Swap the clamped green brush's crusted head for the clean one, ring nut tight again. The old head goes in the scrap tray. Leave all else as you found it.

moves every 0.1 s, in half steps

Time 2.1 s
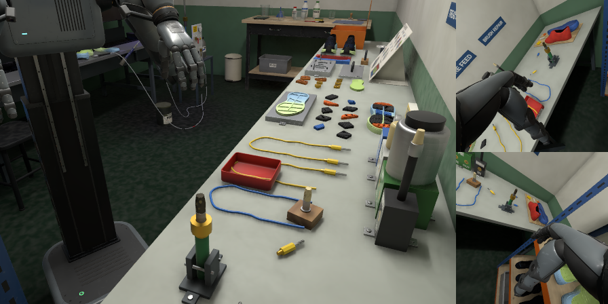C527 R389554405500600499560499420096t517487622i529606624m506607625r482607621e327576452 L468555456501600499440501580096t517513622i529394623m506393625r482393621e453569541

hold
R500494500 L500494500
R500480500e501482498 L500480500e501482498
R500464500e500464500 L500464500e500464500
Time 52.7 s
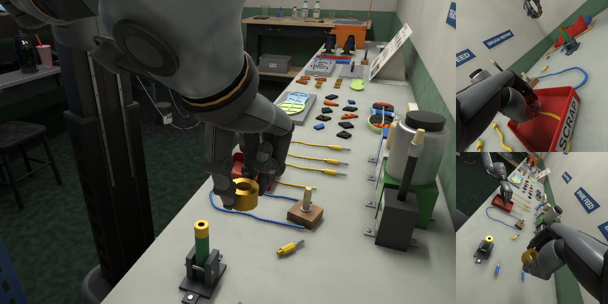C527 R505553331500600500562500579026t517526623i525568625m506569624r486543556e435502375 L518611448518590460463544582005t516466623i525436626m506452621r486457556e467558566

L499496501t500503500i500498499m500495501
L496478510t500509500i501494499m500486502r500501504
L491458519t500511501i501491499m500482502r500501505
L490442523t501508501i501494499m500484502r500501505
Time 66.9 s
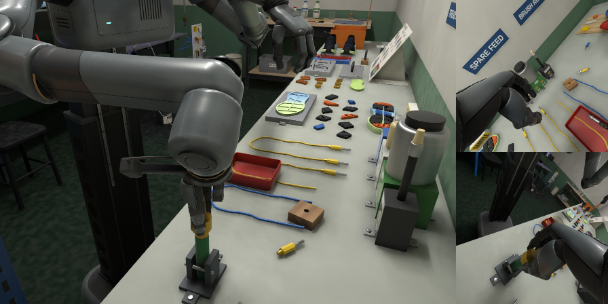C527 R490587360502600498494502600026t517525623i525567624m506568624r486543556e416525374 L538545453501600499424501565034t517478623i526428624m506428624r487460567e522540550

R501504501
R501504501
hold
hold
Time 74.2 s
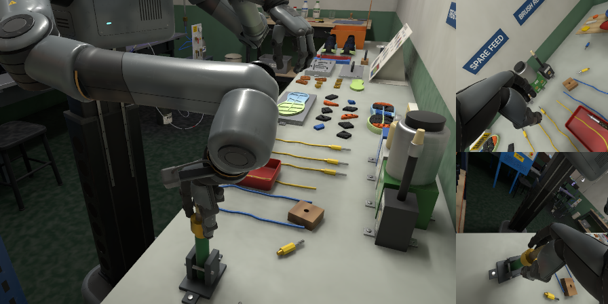C527 R490587360500600500457500590043t517517624i526577625m506576625r487540567e428526379 L538545453501600499424501565034t517478623i526428624m506428624r487460567e522540550

hold
hold
R500500500t500502500i500497500m500498500
Rt500507500i499492500m500493500e500492494
R499500499t500512500i499487500m500488500
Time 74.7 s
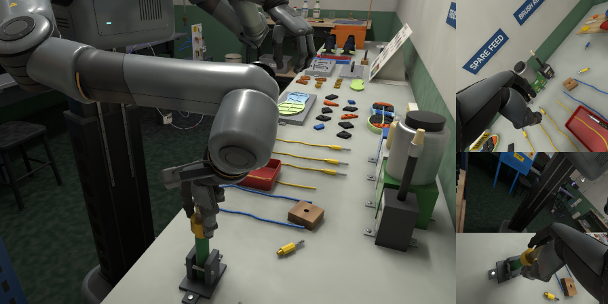C527 R490588360500600500457500590038t517519624i526574625m506574625r487540567e428525378 L538546453501600499424501565034t517478623i526428624m506428624r487460567e522540550

R499498499500502500500t500511500i499488500m500488500e497490492
R499498499500514500500t500503500i500499499m500495500e489486488
R499500499500532500500t502512497i499492497m500495497r500500499
R500502497500562500500t504526491i499485495m500489494r500500497e451502483
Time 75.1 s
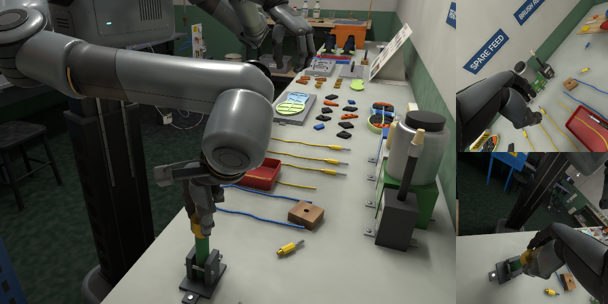C527 R490587360500600500467500595029t516523624i526569625m506568626r487540567e425524376 L538545453501600499424501565034t517478623i526428624m506428624r487460567e522540550

R499502499500592500500t505536486i498479494m500483492
R497500500500606497500m500484493r500500497
R497500500500608497500t504535486i498479493m500483493r500500497
R499502501500608500500r500500497
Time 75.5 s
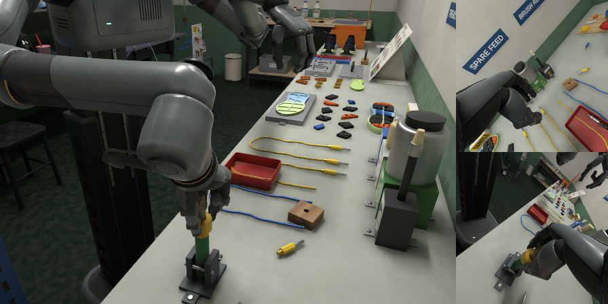C527 R490588360500600499539501592026t516525623i525569625m506568624r487540563e405527373 L538545452501600499424501565034t517478623i526428624m506428624r487460567e522540550

R499502501500608500500r500500497
R499502499499606499500
R497504500499604499500t506535486r500500497e413510519
R497504500499604499500e431536535
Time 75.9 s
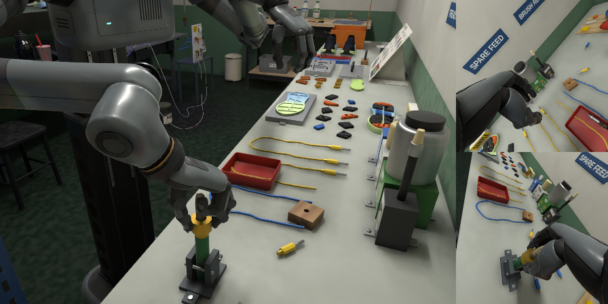C527 R490587360499600500589501546026t515525623i525568625m506568624r487540560e385529375 L538545453501600499424501565034t517478623i526428624m506428624r487460567e522540550

R497504500499602499500e450554544
R499504501499604499500r500501499
R499504501500606500500
R499502501499608501500
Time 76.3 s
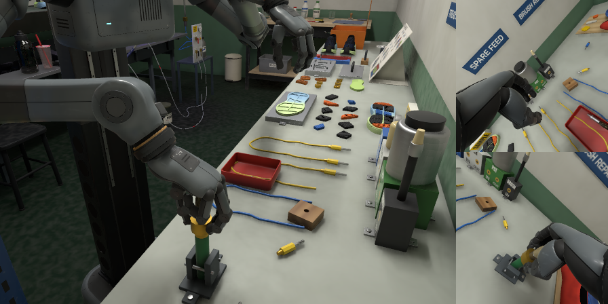C527 R490587360500600501592500461026t515525623i525568625m506568624r487541558e378542385 L538545453501600499424501565034t517478623i526428624m506428624r487460567e522540550

R499502501497610500500t506535486r500501499
R499502501497610500500
R499502501499608501500
R500502500499608501500
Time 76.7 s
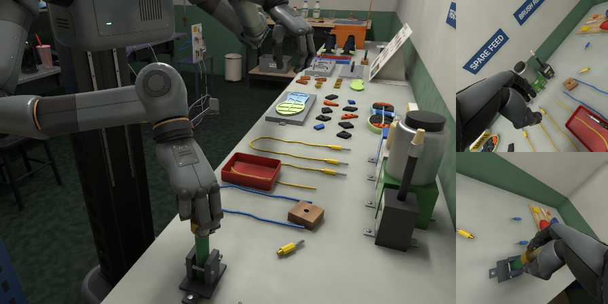C527 R490587360501600501535500406026t516525623i525569625m506568624r487542557e391556396 L538545453501600499424501565034t517478623i526428624m506428624r487460567e522540550

R500500500497608503500
R500500500497600503500e603510535
R500500500499590501500
R500498500499574501500e585502543
